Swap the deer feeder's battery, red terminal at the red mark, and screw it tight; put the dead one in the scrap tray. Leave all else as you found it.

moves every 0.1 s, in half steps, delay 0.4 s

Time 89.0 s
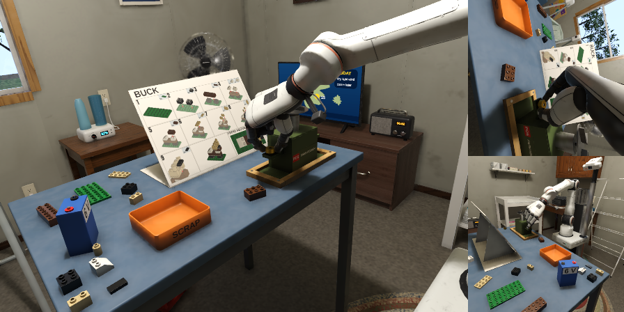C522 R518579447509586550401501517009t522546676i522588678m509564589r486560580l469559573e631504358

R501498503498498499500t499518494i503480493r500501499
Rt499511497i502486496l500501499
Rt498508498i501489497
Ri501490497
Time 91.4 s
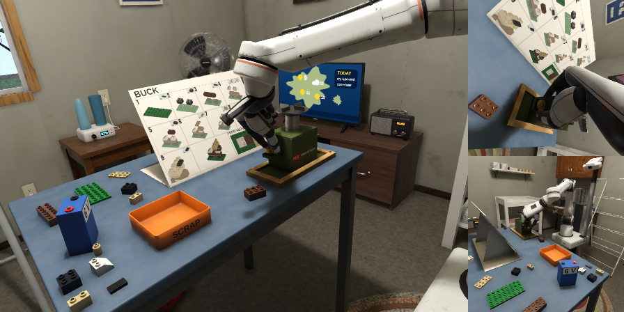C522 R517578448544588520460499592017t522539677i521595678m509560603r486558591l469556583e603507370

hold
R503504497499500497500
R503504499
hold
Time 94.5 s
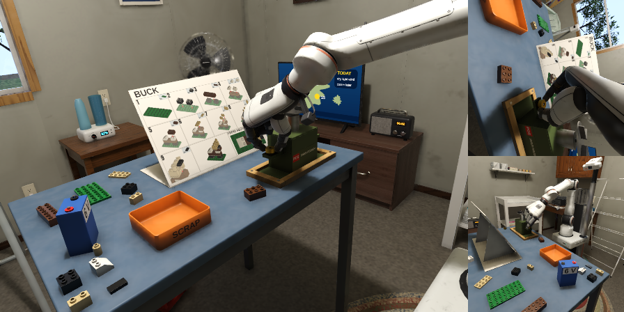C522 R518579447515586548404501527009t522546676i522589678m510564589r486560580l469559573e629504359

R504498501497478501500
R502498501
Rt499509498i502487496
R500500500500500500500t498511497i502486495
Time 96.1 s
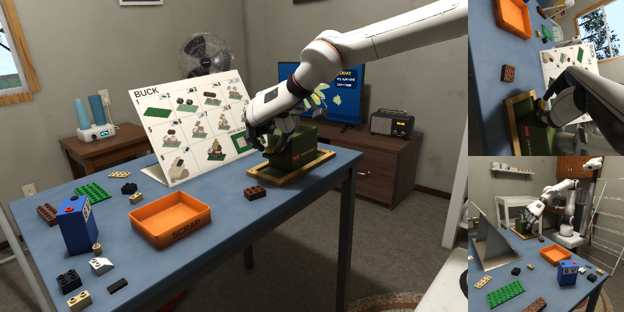C522 R518578447512587548403500523015t522542676i522593678m510564589r486561580l469560572e631504358

R496502505501560498500m499501506
R493502506501576498500m499501506r500499504l500500504
R493504508501584498500m500500503r500500503l500500502
R496504509501584496500m500500503r500500503l500500502
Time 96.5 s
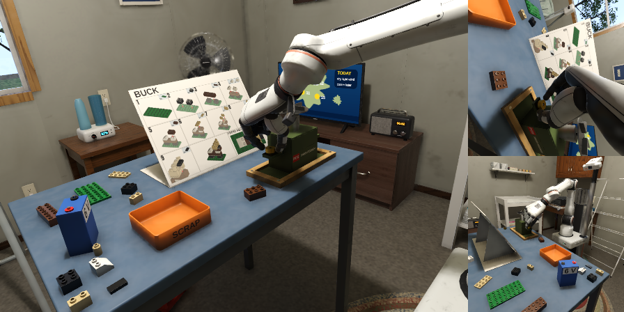C522 R518578447525587542414500551016t522541676i521593678m510562595r486557585l469557577e625504362

R498504510500584496500m500500503r500500503l501500502
R500504511500580496500m500500503r500500502l501500502
R501504509500576496500l501499501
R502506505498560495500l500499501
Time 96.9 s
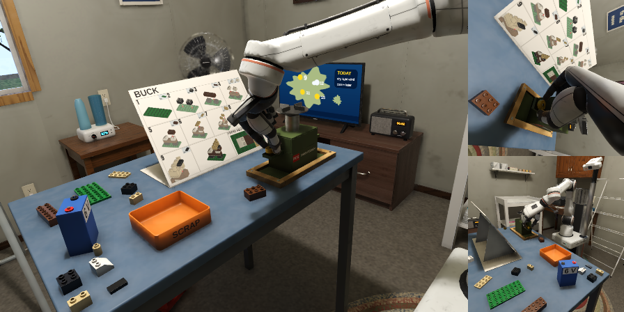C522 R517578448543588522455500589017t522540676i522594678m509562602r486557591l469556582e608506368

R504506501498530495500t499500500
hold
hold
hold
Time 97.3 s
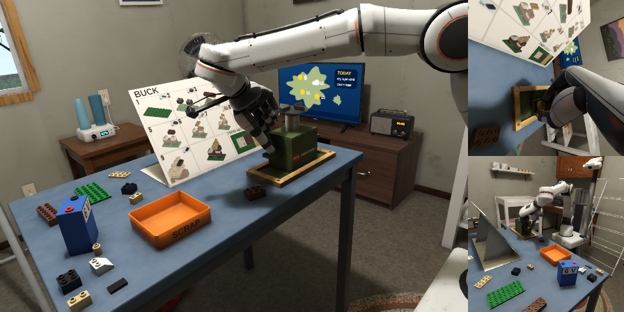C522 R517578448548588498505499600017t522540676i522594678m509562605r486557593l470556584e586514378

R502504501500500500500
Rt500501500
Rt500503500i500496500
R504500500500498500500
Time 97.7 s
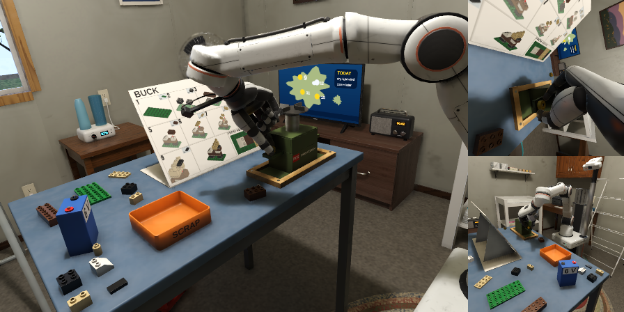C522 R517578448549587491518500598017t521540676i522594678m509562605r486557593l469555584e580518381

R504500500500496500500t500499500i500496500
Ri500496500
R503502499500496500500i500496500
R503502499500492500500i500496500
R501502496500476500500t500502500i500498499
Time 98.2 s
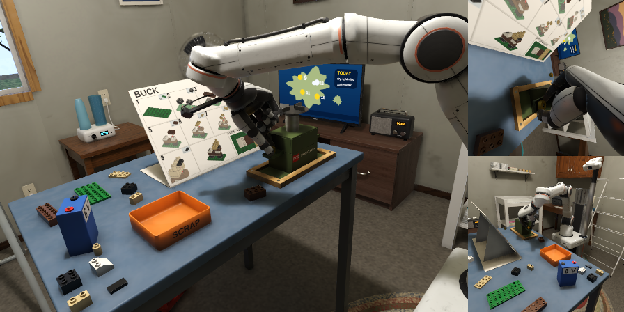C522 R517578448549587491518500598015t521541676i522592678m509562605r486557593l469555584e580518381

R503502493499456502500t501508499i501493498m500500497r500501497l501501498
R504500489501438503500t501513497i502488496m500499495r500500496l501501496
R504500489501426503500t501513497i502486496m500500495r500500496
R505500487500418504500t500513497i502486496m500500495r500500496l501501496
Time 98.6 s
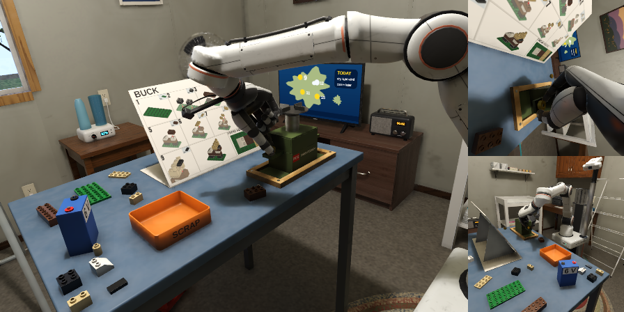C522 R517578448550586493514500599014t521540676i522588678m509562605r486557593l469555584e581517380

R507500488500416504500m500500496r500500496l501501497
R509500488500416504500m500500496r500501496l500501497
R511500489500420504500m500500496r500501496l500501497
R509500493498438506500i503485495m500500496r499501496l500501497
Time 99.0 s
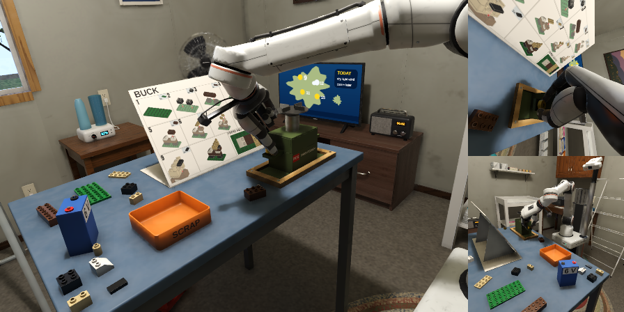C522 R517579448549586514471501596009t522544676i522586678m509562601r486557590l470556581e596509373

R508500495498452506500t500511497m500500496r499501496l500501497
R508500497499458504500m500500496l500501497
R508500497499458502500
R507500498499458502500i502485495m500501497r500502499
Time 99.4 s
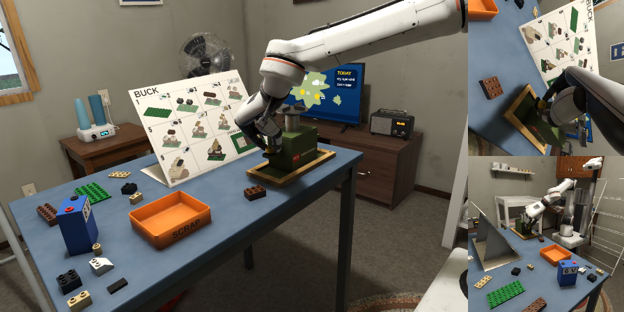C522 R517578447532586540421501561009t522545676i522587678m509563596r486558585l470558577e619504364

R507500498499460504500
R507500498499464502500
R508500501497466501500r499502499
R506500500497468501500
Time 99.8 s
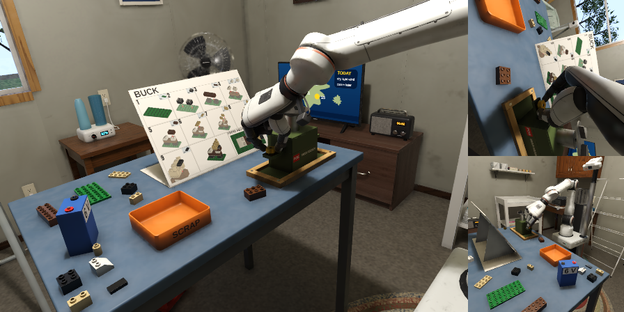C522 R518579447517586548405501531009t522544676i523586678m510563591r486558581l469559573e629504360

R504498500499478502500
hold
hold
R502500501
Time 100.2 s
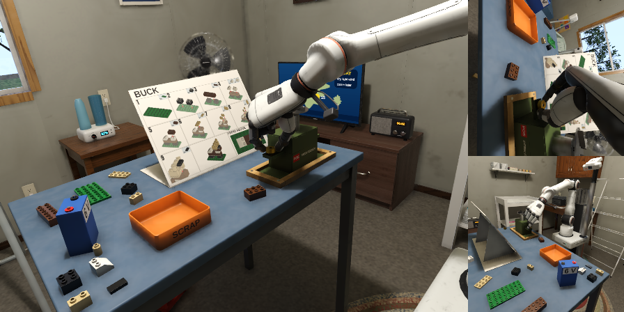C522 R518579447502586550400501503010t522544676i522586678m510564589r486560580l469559573e632504357

Rt499509497i501488496
R503500499500502500500t500503499i501495499
R503500499500506500500t500499500i500501500
R503500499500518500500t500499500i500501500
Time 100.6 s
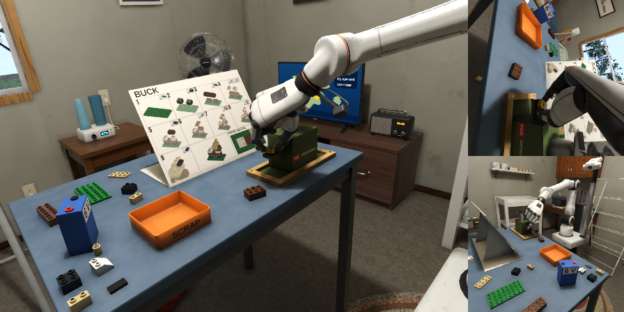C522 R518578447497586550400500493010t522544676i522586678m510564589r485561580l469559573e632504356

R501500498498528499500t500498500i500501500
R498502499500534500500t500497500i500501499
R496502500500538500500t500498500i500501499
R496502500500538500500t501500500
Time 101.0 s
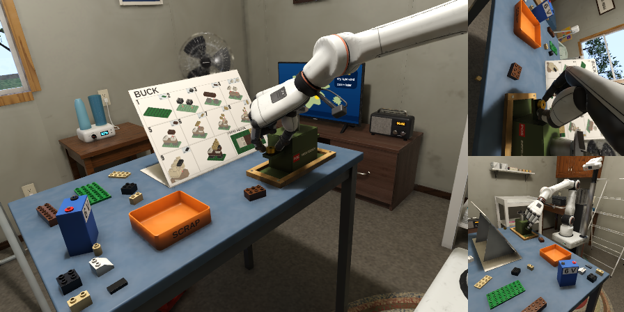C522 R518578447499587550400500497012t522543676i522589678m510564589r485561580l469559573e632504356

R496502500500540500500t500501500
R496502500503540499500r501500500l499500500
R495502502503540499500
R495502502501544498500t499499500i499502500m500499506r501497504l501498503
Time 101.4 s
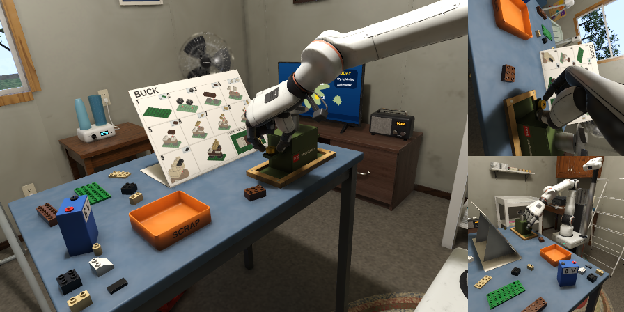C522 R518578447510587548402500520016t522540676i522591678m510564589r485561580l469559573e631504358

R494502504501560498500r500496505l501499504
R493504506501576498500m499499510r499498508l502498507
R495504509501582498500r499499505l501499505
R496504509499582497500m500500504l500500504
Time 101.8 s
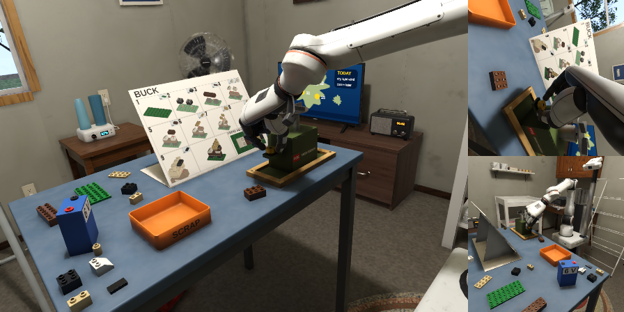C522 R518578447525587542414500551015t522541676i522591678m510563589r486561580l468559573e625504362

R496504509500584496500m500500503r500500503l500500502
R499504508498582495500m500500503r500500503l500500502
R501506509498576495500m500500503r500500503
R502506505498558495500m500500503r500500503l501499502
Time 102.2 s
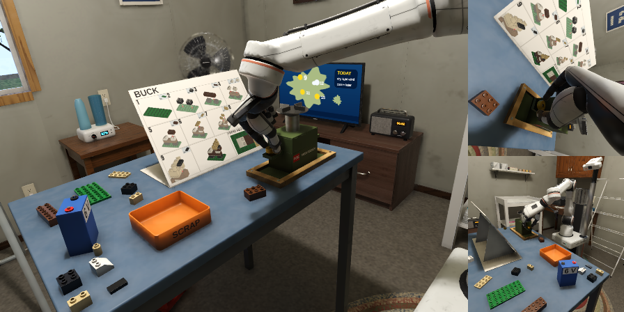C522 R517578448543587523454499589017t521540676i521594678m509562599r486557588l469557580e608506368

R502508501497530497500r500500502l501499501
Rl501499501
R504502500499500497500
Rm499501501l500500501
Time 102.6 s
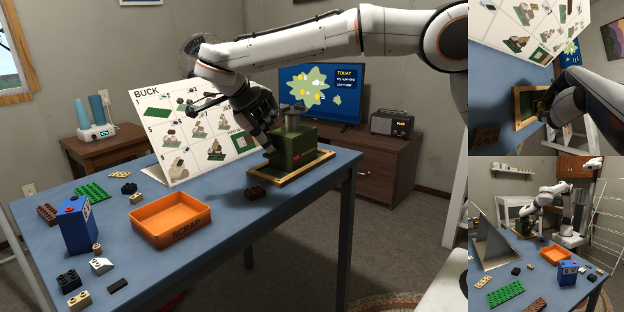C522 R517578448548588496510499599017t521540676i521594678m509561602r486557592l469557582e585515378

hold
Rt500503500i500497500m500501501r500500501
R503502497500498500500m500500501
Rt500499500i500496500
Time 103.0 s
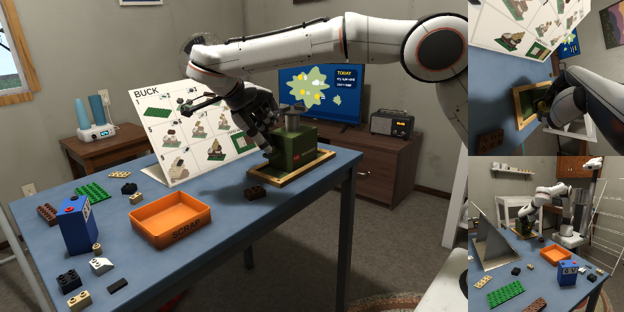C522 R517578448549587491518500598016t521540676i521594678m509561604r486557593l470556584e580518381

R504502500500498500500i500496500
R504502501500496500500i500496500
R503502499500494500500i501496500l501500500
R503502497500484500500t500499500i501496500
R504502495500466500500t500501500i500499499
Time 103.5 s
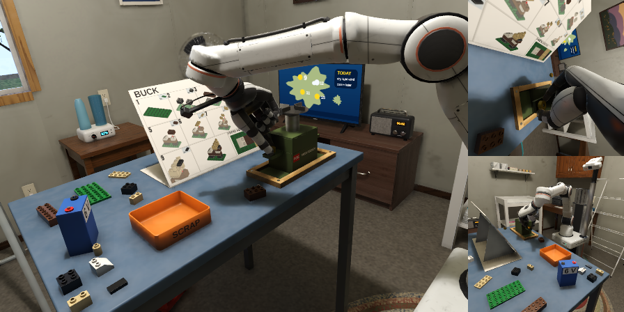C522 R517578448549587492517500599014t521541676i522591678m509561605r486557594l469556584e580518380

R504500491499448502500t501505499i501495498m499500498r500500498l500500498
R504500489501430503500t501511498i501490497m500499495r500500496l501500496
R505500487501420503500t501513497i501487496m500500495r500500496
R507500488500416504500m501500495r500500496l501501496
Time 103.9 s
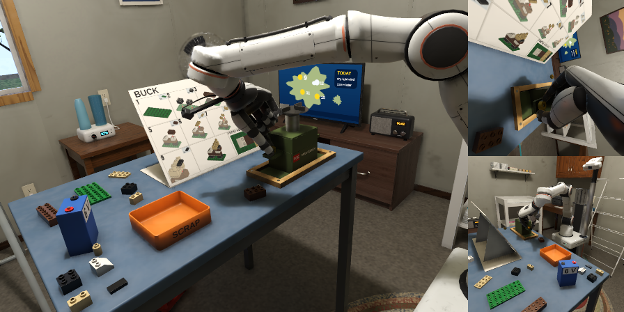C522 R517578448550586493513500599014t521540676i522588678m509561605r486557594l470556585e582517379

R509500488500416504500t500512497i502487496m500500495r500500496l501501496
R512500490500418504500r500501496
R512498492500428506500m500500496r500501496l500501497
R511500494498444506500m500500496r500501496l500500497
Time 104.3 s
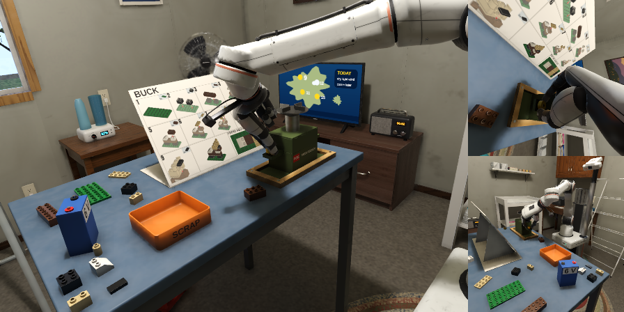C522 R517578448548586518464501593009t522543676i522585677m509561601r486557590l470556581e599508371

R510500497499454504500i502486496m500500496r500501496l500501497
R510500497499458504500m500500496r499501497l500501497
R510500497499458504500
R509500499499460502500t499510497i502485495m500502498r499502498l500501498
